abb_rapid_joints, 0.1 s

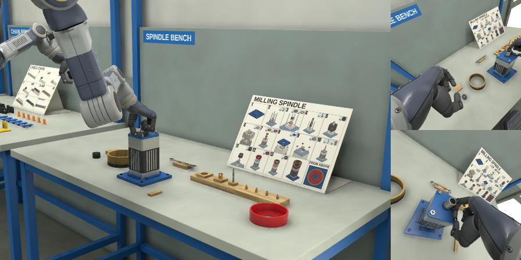R joints 13 21 -62 84 -15 -76 65, 479 -33 1009, 0 0 -100, 97 -23 0, 0, tips 16 36 105, 27 55 107, 7 43 68, -10 40 61, -21 39 55. L joints 76 38 -52 88 65 -86 -21, 462 352 1153, -8 -33 -94, -97 25 -1, 8, tips 18 -30 106, 18 -64 108, 6 -43 74, -10 -40 66, -21 -39 59. Torso joints 843. Base. Camera -478 -1222 1382, 70 68 -22, 70 -71 1
T_ROB_R: MoveAbsJ [12.9,20.6,-61.7,83.5,-14.8,-76.4,64.6], vmax, fine, tool0;
T_ROB_R: g_MoveTo 0.0;
T_ROB_R: Set_thumb [16.3,36.4,104.8];
T_ROB_R: Set_index [26.6,54.5,107.1];
T_ROB_R: Set_middle [6.7,43.4,68.3];
T_ROB_R: Set_ring [-9.8,39.8,60.8];
T_ROB_R: Set_little [-21.1,39.5,54.9];
T_ROB_L: MoveAbsJ [76.2,38.1,-52.3,88.4,65.5,-85.8,-21.4], vmax, fine, tool0;
T_ROB_L: g_MoveTo 8.5;
T_ROB_L: Set_thumb [17.6,-30.3,106.4];
T_ROB_L: Set_index [17.8,-64.1,108.2];
T_ROB_L: Set_middle [6.0,-43.5,74.0];
T_ROB_L: Set_ring [-9.9,-39.9,66.0];
T_ROB_L: Set_little [-21.1,-39.0,59.3];
Set_torso [843.2];
Set_base [0.0,0.0,0.0];

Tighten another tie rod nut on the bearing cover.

T_ROB_R: MoveAbsJ [-3.8,27.7,-52.8,73.2,-15.0,-92.6,92.3], vmax, fine, tool0;
T_ROB_R: Set_thumb [18.9,46.6,100.0];
T_ROB_R: Set_index [20.5,44.7,100.6];
T_ROB_R: Set_middle [6.6,43.4,66.1];
T_ROB_R: Set_ring [-9.8,40.8,57.8];
T_ROB_R: Set_little [-20.9,39.8,53.4];
T_ROB_L: MoveAbsJ [76.0,38.3,-52.3,88.1,65.5,-85.7,-21.4], vmax, fine, tool0;
T_ROB_L: g_MoveTo 8.6;
T_ROB_L: Set_thumb [17.7,-30.6,106.8];
T_ROB_L: Set_index [17.3,-64.2,108.1];
T_ROB_L: Set_middle [5.8,-43.9,74.0];
T_ROB_L: Set_ring [-10.2,-40.3,65.4];
T_ROB_L: Set_little [-21.2,-38.8,59.4];
Set_base [0.0,-0.1,0.0];
